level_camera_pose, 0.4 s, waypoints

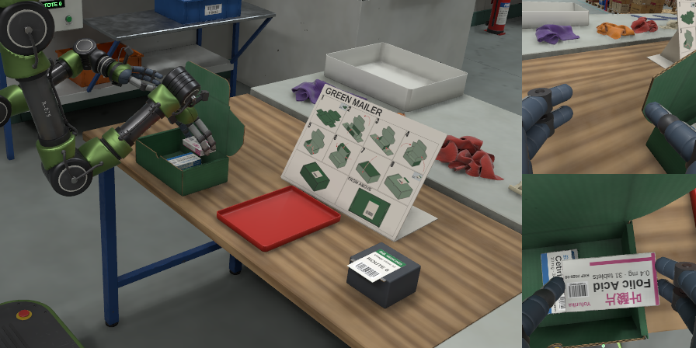R -116 836 1773, 37 89 25, 61 -3 -79, 85, tips 0 -50 146, 12 52 147, -12 52 146. L -265 787 2061, 94 31 16, 17 0 -99, 70, tips 0 44 145, 12 -43 146, -12 -43 146. Base. Camera 1748, 3 46 89, 100 -7 0
R471709693537589525561497421085t500500500i500500500m500500500 L434697765594531516517500401070t500500500i500500500m500500500 B500500500

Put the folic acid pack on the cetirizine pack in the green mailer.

R459722710529593524564500423070t500507500i500494500m500494500 L434697765594532516517500401070
